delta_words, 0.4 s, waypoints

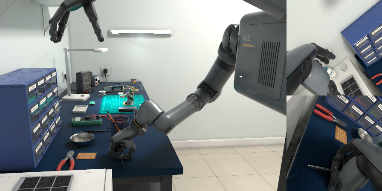R -78 456 839, 0 100 2, -96 0 27, 0, tips 17 35 106, 24 53 107, 6 44 72, -13 40 64. L -177 8 693, 0 100 0, 99 0 10, 96, tips 17 13 122, 29 -106 123, 6 -107 125, -18 -107 121. Camera 454, 0 24 97, 100 -1 0

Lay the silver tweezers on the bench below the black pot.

R up 11t501503500i500498499m500500495r500500496 L right 0
